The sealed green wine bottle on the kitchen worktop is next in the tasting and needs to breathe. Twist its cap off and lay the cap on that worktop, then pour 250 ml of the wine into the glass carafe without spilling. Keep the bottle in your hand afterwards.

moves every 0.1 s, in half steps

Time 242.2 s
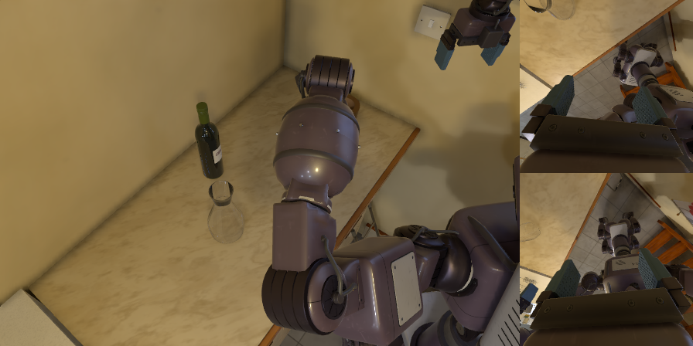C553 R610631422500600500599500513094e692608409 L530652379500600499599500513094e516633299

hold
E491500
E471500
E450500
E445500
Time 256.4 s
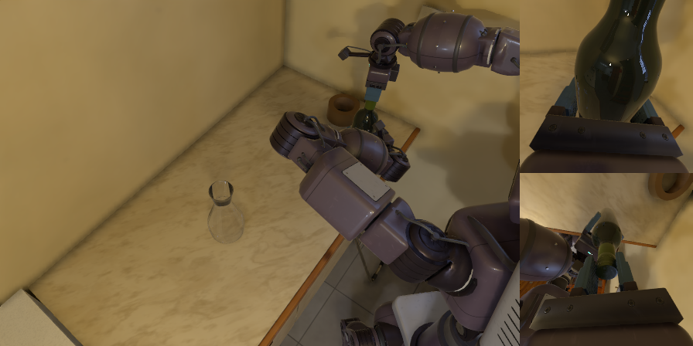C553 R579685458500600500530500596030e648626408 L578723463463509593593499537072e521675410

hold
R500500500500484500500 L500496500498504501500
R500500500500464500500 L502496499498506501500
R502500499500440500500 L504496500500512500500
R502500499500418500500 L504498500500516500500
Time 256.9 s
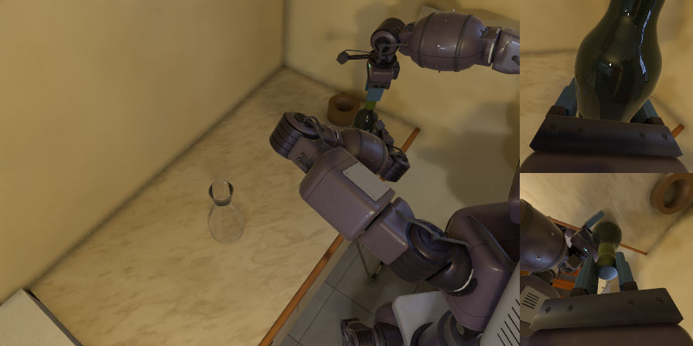C553 R579685458500600499510501599030e649626410 L578723463464509593593500536072e521675410

R499500498501400502500 L502496499500518500500
R499500498501392502500 L502496499500516500500
R500500500501392502500e513508518 L502496499500512500500
R501500502501392502500 L504496500500512500500
R500498500501390502500 L502496499500512500500
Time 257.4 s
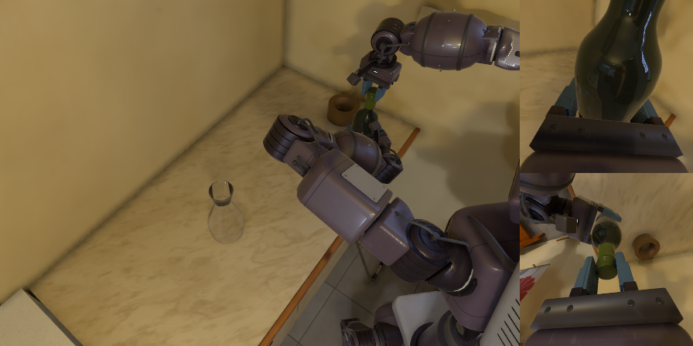C553 R579685458500600499420501560030e653629415 L578723463477509597597500523072e517673406

R500500500503390501500 L502496496501514502500e489488486
R500500500501392502500 L503498498501514502500
R498498501502392503500 L503496498501514502500
R498500501502390503500 L503496498501514502500
R498500501501390502500 L505496497501516502500
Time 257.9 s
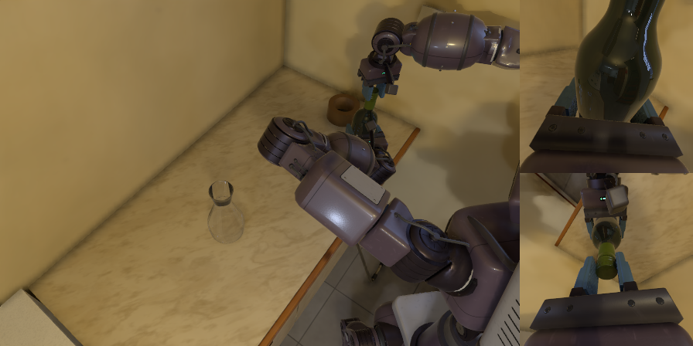C553 R579686458501600499406501466030e657633421 L579723463489509599599499511072e514671403

R498500501502392503500 L505496497501516502500
R497500499502392503500e511512514 L504496495501516502500
R497498499502390503500 L505496497501516502500
R497498499500390504500 L505496497501516502500e491488486
R498500501499390503500 L503498498499516503500
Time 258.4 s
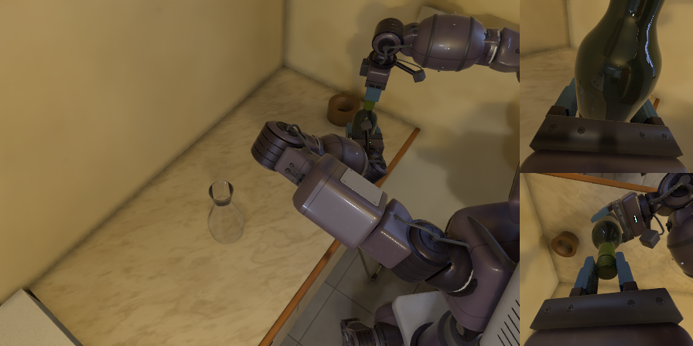C553 R579686458501600500476500403030e659638425 L579723463503509600600499497072e510670398

R498500501499392503500 L504498500499516503500
R496498498500392504500e506514513 L503496498501514502500
R498498497499390503500 L502496496501514502500
R498498497499390503500 L503496498499514503500
R497502499499390503500 L503500498499514503500
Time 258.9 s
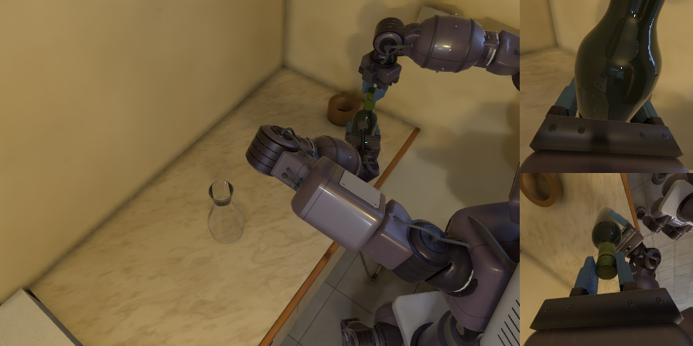C553 R579685458501600500567500426030e661643429 L580723463516508598599499484072e507668394

R497502499501390502500 L504500500499512503500
R498500497501390502500e503512508 L502498499499512503500
R498498497501392502500 L503496498499512503500
R498498497500392500500 L502496499499512503500
R499500498500390500500 L502498499498510501500
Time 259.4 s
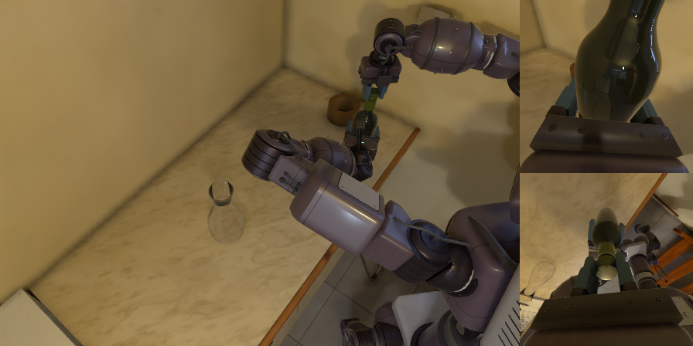C553 R579685458500600500599500515030e661647431 L580723463526508596596500474072e505668390

R499500498500390500500 L500498500498508501500
R501498497500390500500 L502496499498508501500
R501498497500398500500 L502496499498508501500
R500496500500434500500
R500492500
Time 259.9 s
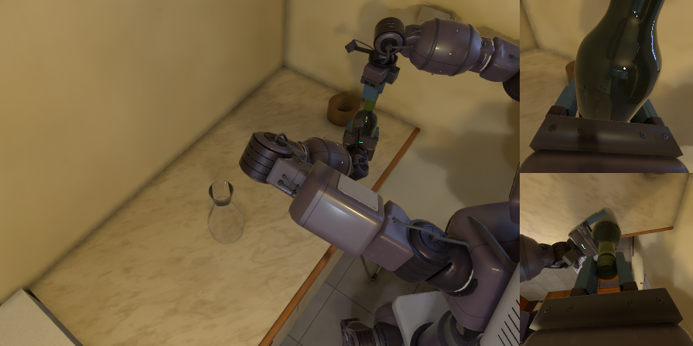C553 R579685458500600500560500580030e661651433 L581724463532509594595500468072e503668388

R502484499
R501482497
hold
hold
hold
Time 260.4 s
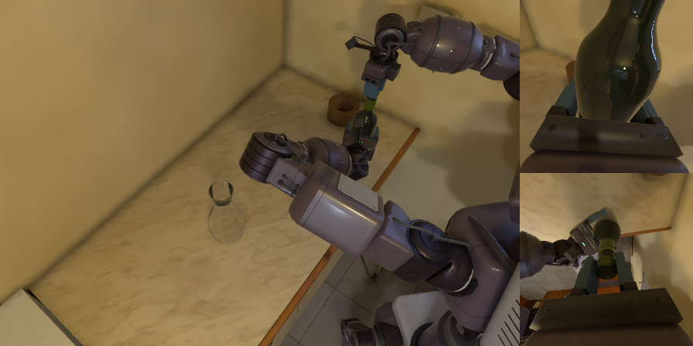C553 R579683458500600500560500580030e661650432 L581724463532509594595500468072e503668388

hold
hold
R502498499
R502498499
hold
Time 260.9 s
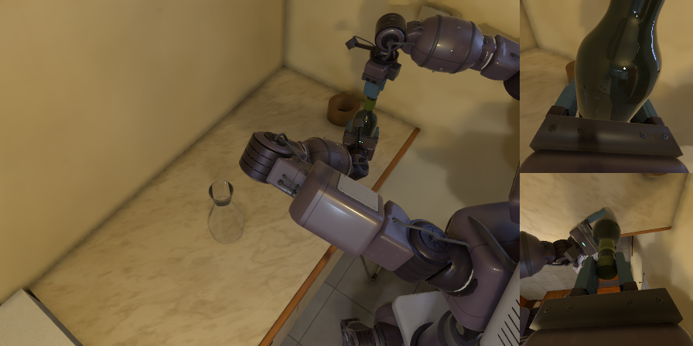C553 R579682458500600500560500580030e661650432 L581724463532509594595500468072e503668388

hold
R502492499
R502484499e497482492
R502470499e495480489 Le502496503
R501462497 L499496498
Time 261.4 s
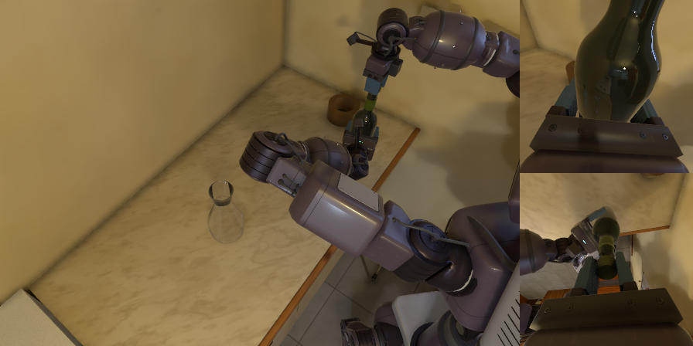C553 R579678458500600500560500580030e661647431 L581723463532509594595500468072e503668389

R501464497 L492494498
R500470500 L480492498500498500500
R499482498 L460486497502494499500
L443482496503490501500e479486456
R500504500 L423476494501488502500e476480440
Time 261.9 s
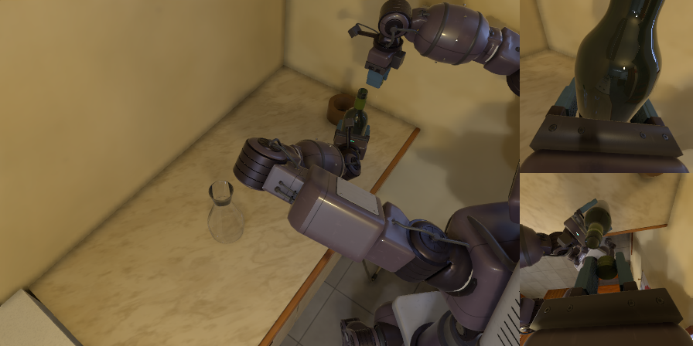C553 R579673458500600500560500580030e659645429 L573722462528509596596500472072e500666382

R500518500502502499500 L409470494501486502500e471478424
R498548501502508499500 L396468493501484502500e468482412
R497576502500512500500 L391468493501482502500e473488413
R497600502498514501500 L391466496499480503500e480490416
R497608502498516501500 L391462496500480504500e484492418
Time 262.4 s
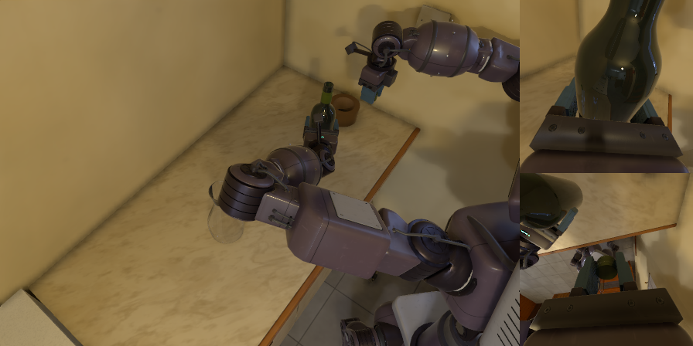C553 R578691459500600500567500575030e661651433 L544714461512510599599502488072e493662361

R497614502500518500500 L391460493502480503500e488492422
R495612503500518500500 L391460493502478503500
R495614503500516500500 L394458494500478504500
R497612502501516502500 L393454492502476506500
R497612499501516502500 L394452489502476506500
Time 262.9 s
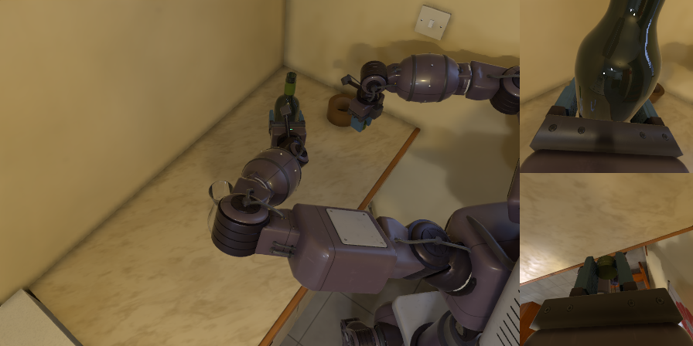C553 R577721460500600500577500563030e661666438 L516704459492509599600506508072e491661342

R497614502500518500500 L395454491500476507500
R496616505500518500500e483558499 L396454493500474507500
R495614503500516500500 L395452488501474509500
R497606502500516500500 L396446485499472510500
R498604501500516500500 L397450483496472509500
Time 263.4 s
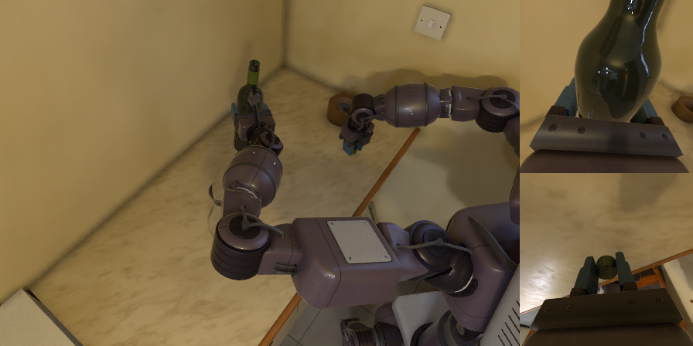C553 R576750461500600499586500551030e657682438 L488692456468509594594514530072e491661331

R498586504501512502500 L398448484498470511500
R498564501501506502500 L399448479498470511500
R499540498 L400444473496468512500
R501528497500502500500 L401446468494468513500
R500518500 L404450464492468514500
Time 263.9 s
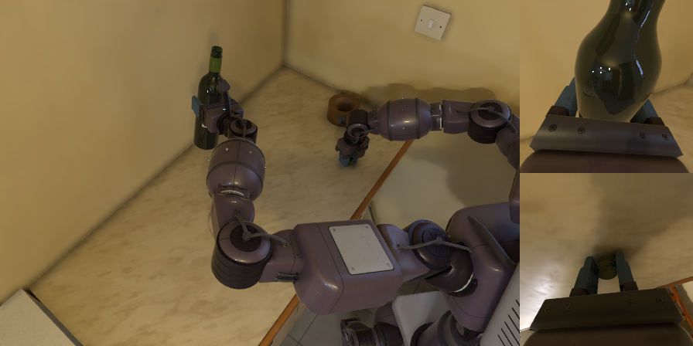C553 R575763461500600500589500546030e655692437 L462680450443509582581525554072e491661327

R503512501 L407452457491468515500e501504487
L412456447488468515500e501508483
L416464439486468516500
L426474428486472516500
L436484418486476516500
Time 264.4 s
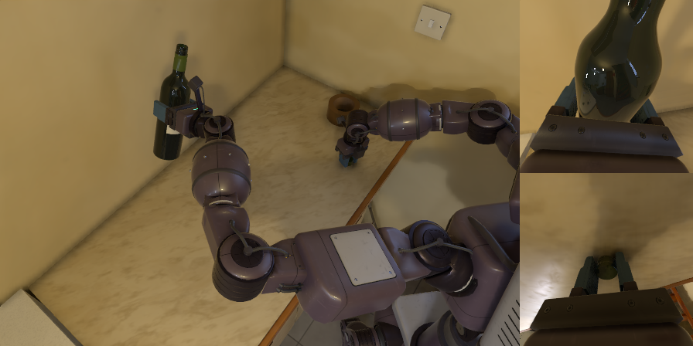C553 R575763461500600500589500546030e655692436 L442672436424509564561540568072e492662321

L448496407485480514500
L461506404486484511500
L473520401486490511500e519516426
L482530400488496510500e525520420
L489540400489500509500e532520416
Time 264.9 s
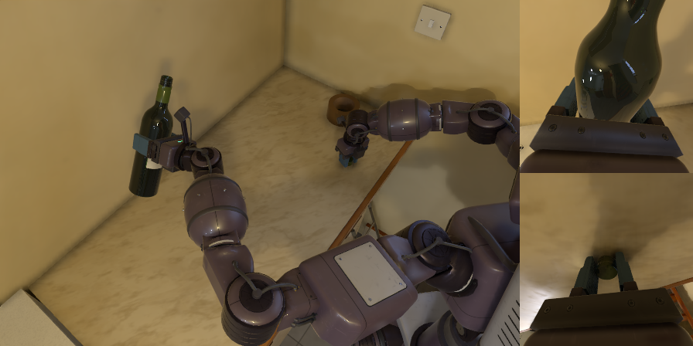C553 R575763461500600500589500546030e655692436 L431677408416507553548555568072e497666304

L496544403490504506500e537520417
L502548406492506505500
L506550409493508504500
L506544423493508504500e539514438
L506538439495508503500e533484458
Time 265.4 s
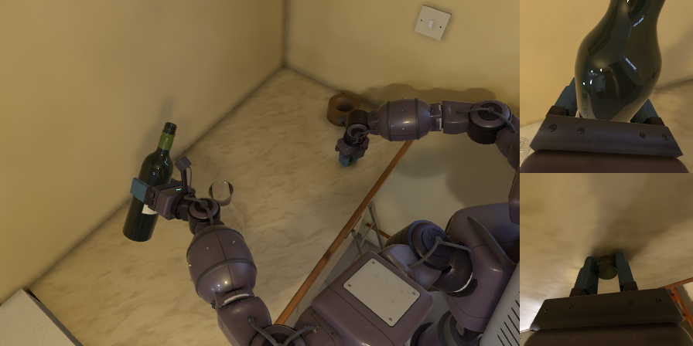C553 R575763461500600500589500546030e655692437 L432690386419507558550561562072e507672284

L507534448495508503500e529440479
L509536447495506503500e529412498
L508538445495508503500e525408510
L510540444495510503500e522420517
L508538445497508502500e517440515
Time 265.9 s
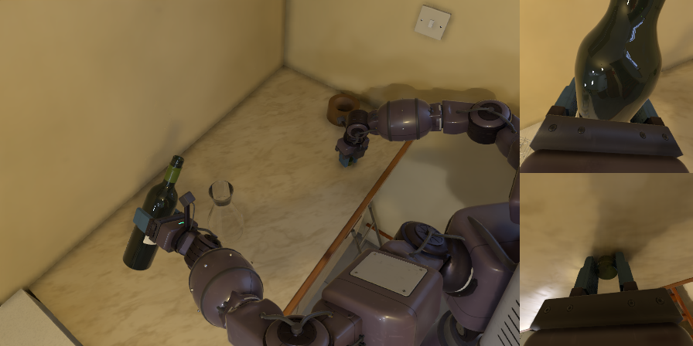C553 R575763461500600500589500546030e655692437 L434700371424506564553563557072e514654282

L508534450496508500500e511458514
L507524462497506502500e507474507
L504514473497504502500e503486505
L502506489e502494503
Le501498502
